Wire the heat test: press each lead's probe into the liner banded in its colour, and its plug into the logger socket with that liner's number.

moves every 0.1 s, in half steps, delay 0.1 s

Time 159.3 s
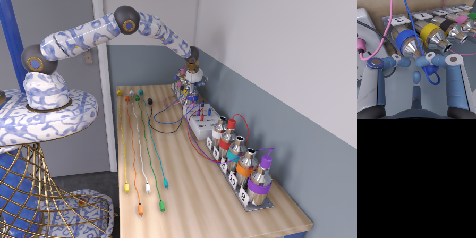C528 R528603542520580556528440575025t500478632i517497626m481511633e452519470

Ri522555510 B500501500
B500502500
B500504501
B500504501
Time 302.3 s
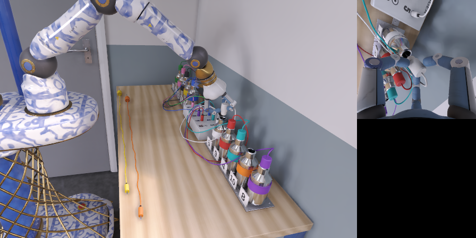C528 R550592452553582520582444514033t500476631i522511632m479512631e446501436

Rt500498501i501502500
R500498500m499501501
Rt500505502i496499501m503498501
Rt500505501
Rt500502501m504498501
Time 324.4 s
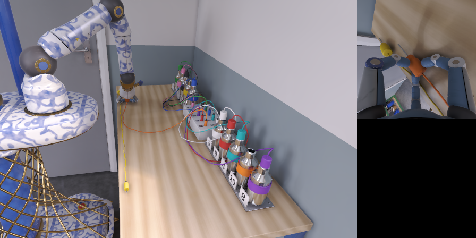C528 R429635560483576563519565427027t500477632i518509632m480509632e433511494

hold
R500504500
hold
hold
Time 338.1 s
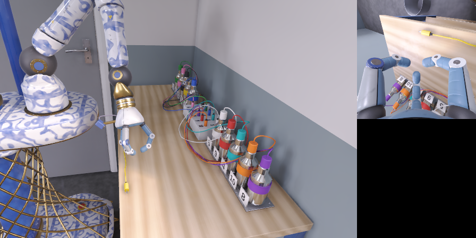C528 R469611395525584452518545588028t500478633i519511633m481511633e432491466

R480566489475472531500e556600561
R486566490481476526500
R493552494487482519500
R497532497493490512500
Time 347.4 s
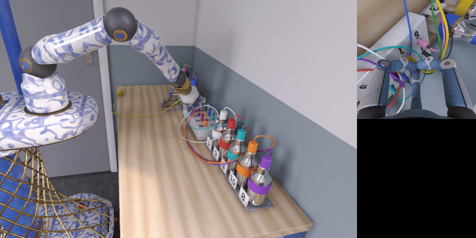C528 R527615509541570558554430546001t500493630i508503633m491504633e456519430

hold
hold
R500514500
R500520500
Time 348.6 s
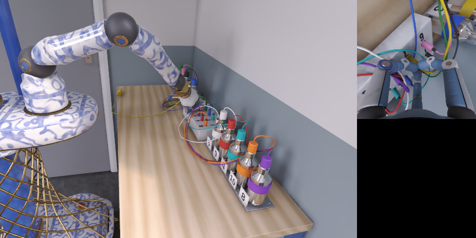C528 R527618509542570558554430546002t500495629i510505633m492507631e458522429

R499492502
R499496502
Rt500501500i493498495m506497496
Ri492498495m507497496
hold
R500498500t500499500i495500496m504499497
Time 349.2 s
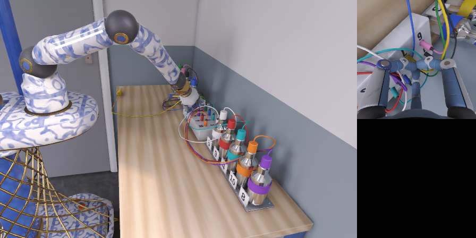C528 R527617509541571558554430547001t500492630i509503633m492504633e457520430

Rt500495501i501503498m499502498
R500498500t500492502i505505499m495504500
Ri506506500m494505500
R500498500t500494502i506505501
Ri503502501m498502501
R500500500t500499500i501501500
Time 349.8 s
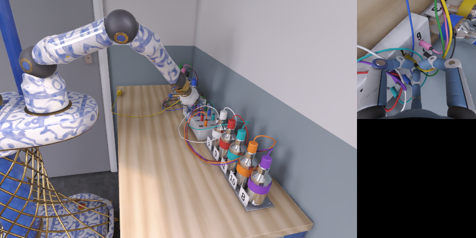C528 R527616509541571558554430547015t500485632i513508632m487508632e457520430

Ri499500500
Rt500501500
R499496498t500497500i502501500m497501499
R492480490t500494500i505503500m495502499
R486462484t500498500i503501500m498501500
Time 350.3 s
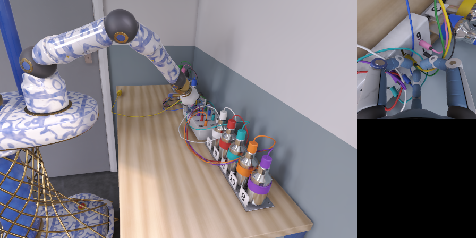C528 R526616509541571558554430547019t500482633i515509632m485509633e457520429

R475452485499504504500t500494500i506503500m494503500
R465450493500510508500t500490500i509505500m491505500
R454466508500522516500t500490501
R447484521500534525500t500494500
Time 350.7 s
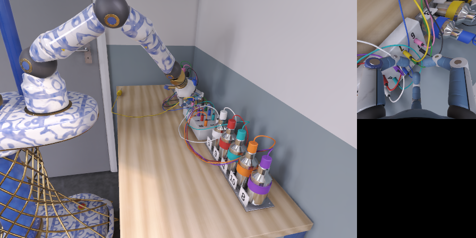C528 R520606506542572555560433543035t500473633i522512632m478513632e451509429

R441494534501542529500
R438498539500546529500
R438498539500546529500
R435498541500546529500
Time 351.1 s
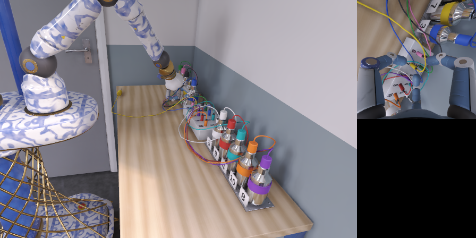C528 R507605513541581543583448519044t500470633i526515632m474515632e442496447

R433498542503546528500
R433496542503546526500
R433498542505546526500
R432498544505546526500
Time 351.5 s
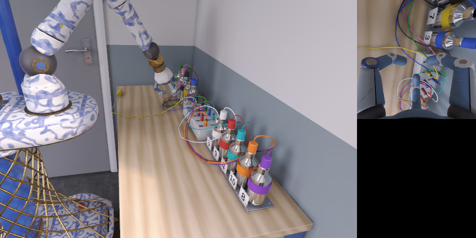C528 R493604522536587533593467485044t500470633i526515632m474515632e425489474

R428500545505546526500
R425500548508546525500
R423500550510546523500
R421502549510546523500
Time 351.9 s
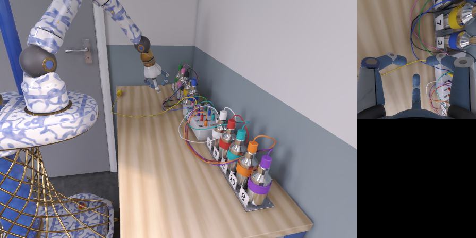C528 R476604533529592527587487452044t500470633i526515632m474515632e407489490

R416504552512546524500
R411506555516544525500
R404508557520542526500e451502514
R402508559520542526500e454500508
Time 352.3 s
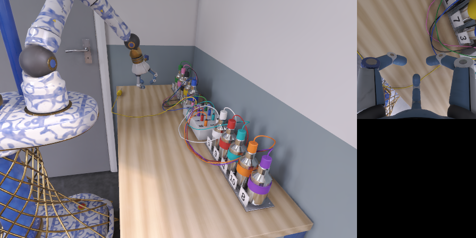C528 R457605545521593529566508425044t500470633i526515632m474515632e394490497

R396508563522540527500e467494499
R392510564526536526500e481492493
R390512564528530526500e496492493
R392516562528526526500e502498499
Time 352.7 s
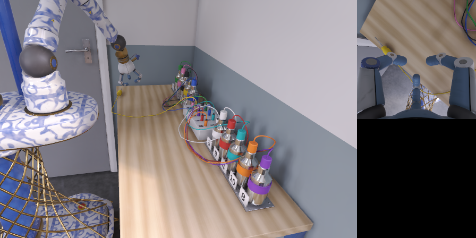C528 R433607559513590541537534414044t500470633i526515632m474515632e386490498

R408528556528522528500e497516518
R427544549526518528500
R455560538524514525500
R483572524523510521500
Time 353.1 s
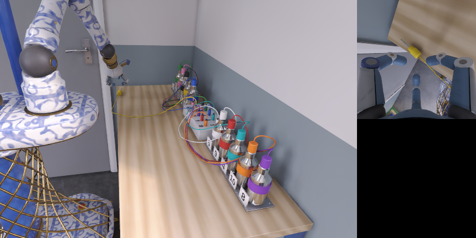C528 R414615571503583556514555418044t500470633i526515632m474515632e384493502

R498564514519506515500
R504544507511504511500
R503522503
R502508501
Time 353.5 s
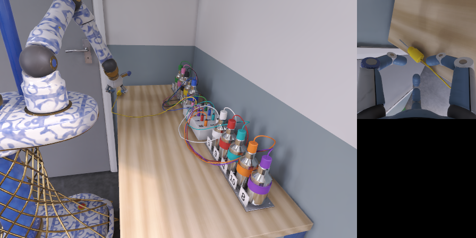C528 R413627575497576565503565424044t500470633i526515632m474515632e384506513

hold
hold
R499506510502498501500
R498514522
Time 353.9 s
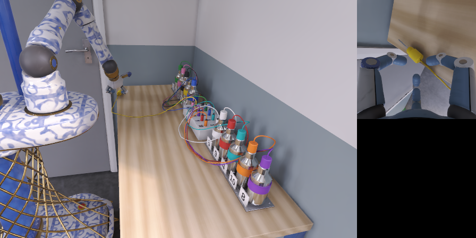C528 R413627575497576565504565424044t500470633i526515632m474515632e384507513

R498520524500498500500
R498520522
R499518518
R500518515
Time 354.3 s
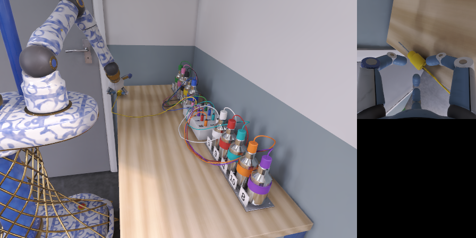C528 R412631580496576565504565424044t500470633i526515632m474515632e385512516

R499518512
R499516510
R500508506
R499502502
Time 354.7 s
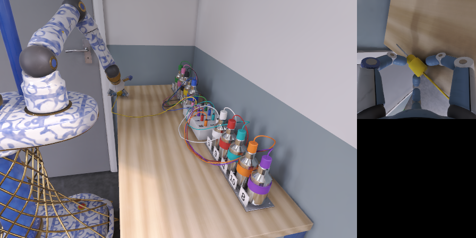C528 R412635583496576565505565424044t500470633i526514632m474515632e385516518

hold
Ri498500501m502499500
R500502500t500503500i496499501m504498500
hold
Rt500505500i495499500m504498500
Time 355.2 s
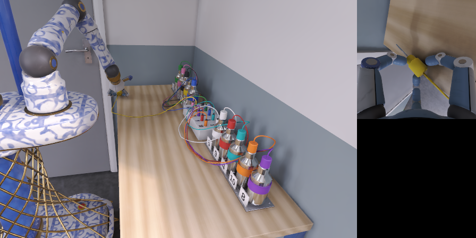C528 R412635583497576565505565424042t500470633i525513632m475514632e385516518

Rt500505500i495499500m504498500
Ri495499500m504498500
Rt500499500i495499500m504498500
Rt500499499i499500499m501499499
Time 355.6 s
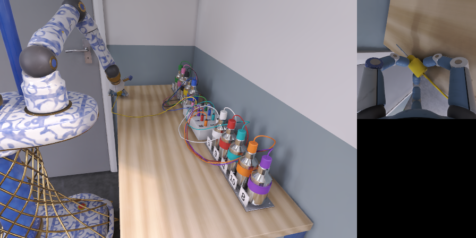C528 R412635583496576565505565424032t500475633i521511633m479512632e385516518

Rt500502499i496499498m503498498
Rt500504498i494498496m506497496
Rt500504498i493497496
R500502500t500505498i492497497m508496497
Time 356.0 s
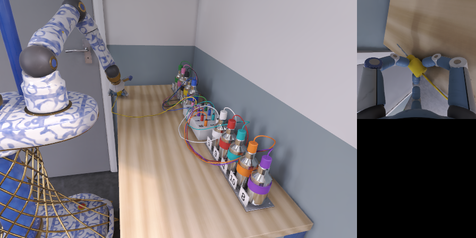C528 R412635583496576565505565425030t500475632i520510632m480511632e385516518

Rm507497497
hold
hold
hold
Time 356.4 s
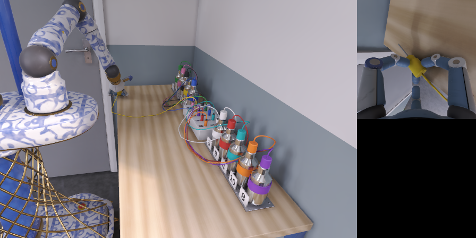C528 R412635583496575566505566425028t500476632i519509632m481510632e385516518

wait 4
R500492500t500506497i491496495m509497495
R501480498t500507497m510497495
R500464494t500505498
R501450490i490496494m510496495
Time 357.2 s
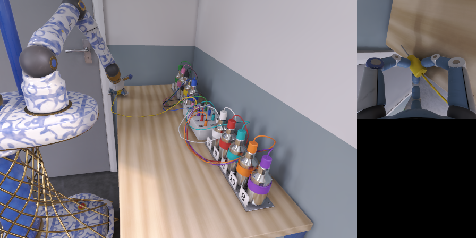C528 R412632583496576565505565425026t500478631i519509632m481510631e386514518

R506434487e501446465
R513424483498496499500e507438456
R531424484490486491500
R553428487482476481500
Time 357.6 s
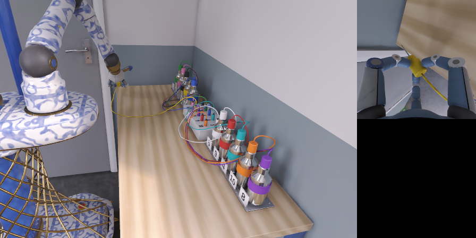C528 R414617579495576564507564424026t500478631i518509632m481510631e386503510

R571428490480468474500e523460459
R582428489477466471500e502476476
R584428487475466470500e488490493
R586430488475464470500i490497495m510497495e485500502
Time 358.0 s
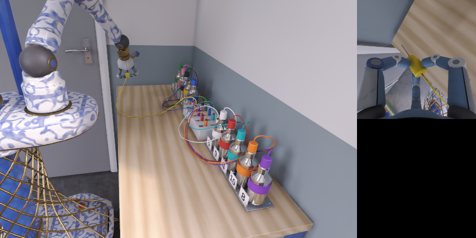C528 R430602576498586551537548420026t500478631i518509632m481510631e391493501

R586432488475464470500
R587434486475466470500
R587440486475466470500
R589446486475464470500
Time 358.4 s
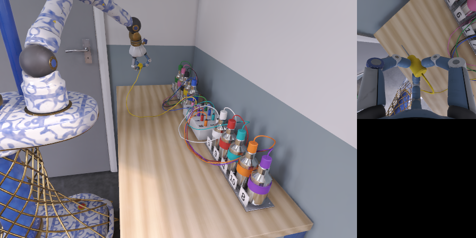C528 R449587573507594534565521427026t500479631i518509632m482510631e390494502

R590454487475464470500
R593460485477466471500
R595468484477466471500
R600474483477466471500
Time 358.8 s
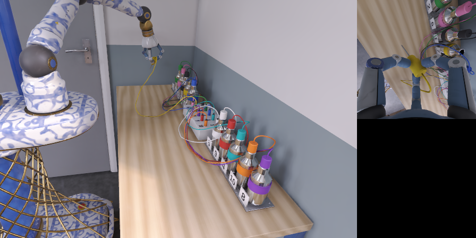C528 R470577569521596519584493447026t500479631i518509632m482510631e395499505

R602482484477466471500
R604488482477464469500
R604490482477464469500e538538512
R602492484477466471500m510497495e539540510
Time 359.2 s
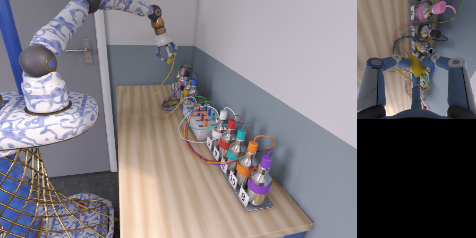C528 R493573565538592510590466475026t500479631i518509632m482510631e405506508

R590500489480470474500
R575510497483474477500i489497494
R563522504485476479500
R553530510487478480500t500506498i489495495m511495495
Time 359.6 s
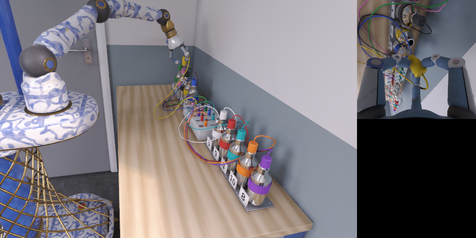C528 R513574563552585506585447502026t500479631i518509632m482510631e414515510

R539526510492484485500
R525518509494490490500
R514510504497494495500t500507497i488495494
Rm511494494
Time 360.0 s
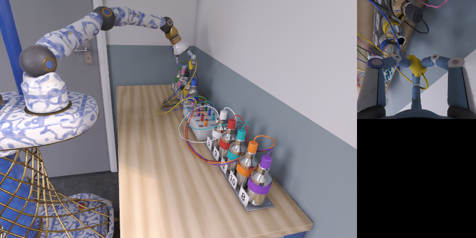C528 R521579564559580506579440514026t500479632i518509632m482510632e419522511

Rt500507496
R498500499
hold
hold
R498510501502500501500
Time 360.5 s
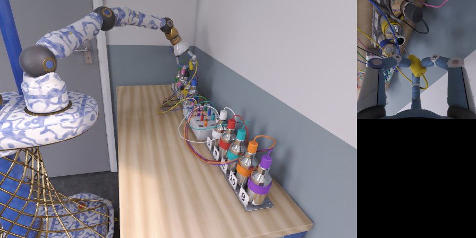C528 R521579564560580506579440515025t500479632i518509632m481509632e419522511

R496520499504500499500
R491516494
R485504488502500501500
R481500485
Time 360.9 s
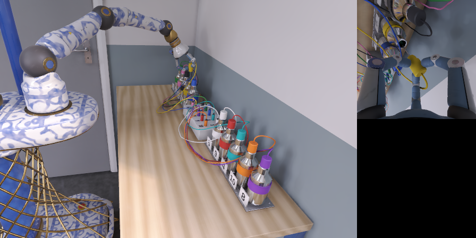C528 R520582564560580508578440514025t500479632i518509632m481509632e417521512

R481504485
R483508485
R485508488
R493492494
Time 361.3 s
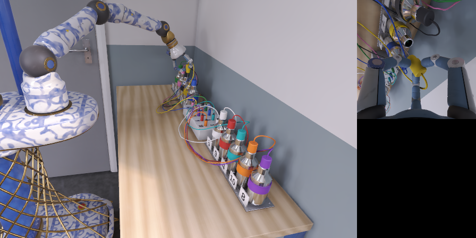C528 R516583561560580508579440513025t500479632i518509632m481509632e412516512

R504478501
R514476510
R521482516
R522492518
